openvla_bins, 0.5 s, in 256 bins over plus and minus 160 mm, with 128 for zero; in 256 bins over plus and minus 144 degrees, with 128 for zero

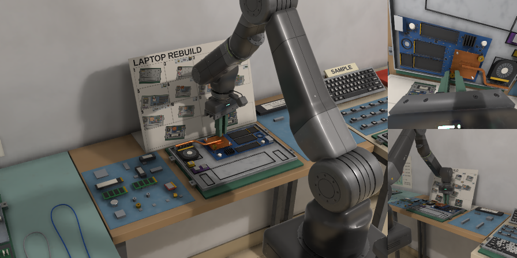R 88 7 1498, 1 85 52, -71 37 -60, 12. Base. Camera 835, -1 -85 -52

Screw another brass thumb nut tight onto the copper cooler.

128 128 128 128 128 128 51 128 128 128
